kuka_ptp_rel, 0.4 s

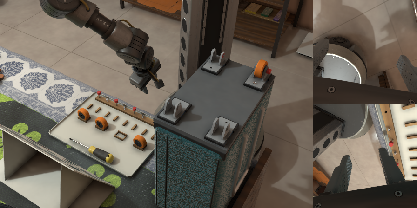R joints 72 65 -124 126 -52 -8 -74, 199 -344 689, -35 24 -91, 50 -77 -40, 44. L joints 54 96 -122 123 -25 -26 11, 130 525 674, 0 -1 -100, 100 4 0, 110. Torso joints 673. Base. Camera 1200 -598 1560, -70 20 -68, 27 96 0

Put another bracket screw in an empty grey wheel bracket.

R: PTP_REL {A1 -15.66, A2 -2.33, A3 1.54, A4 -3.89, A5 11.85, A6 -19.83, A7 -19.69}
L: PTP_REL {A1 0.01, A2 -0.06, A3 -0.05, A4 -0.06, A5 0.04, A6 0.01, A7 0.00}
